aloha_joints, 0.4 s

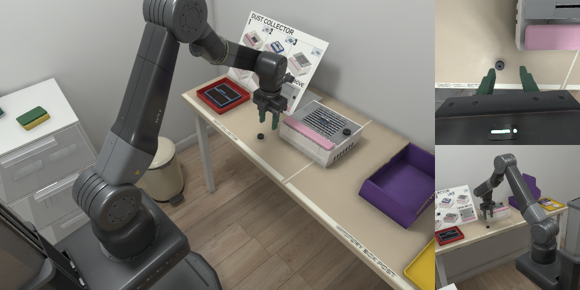R joints -6 49 73 0 57 6, 636 -8 83, 0 0 -100, -1 -100 0, 45. Torso joints 425. Camera 25 -478 765, 43 55 -72, 73 -68 -7
[-0.101, 0.862, 1.278, -0.005, 0.998, 0.112, 0.41, 0.425]

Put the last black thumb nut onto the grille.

[-0.145, 0.878, 1.337, -0.006, 0.924, 0.012, 0.41, 0.425]
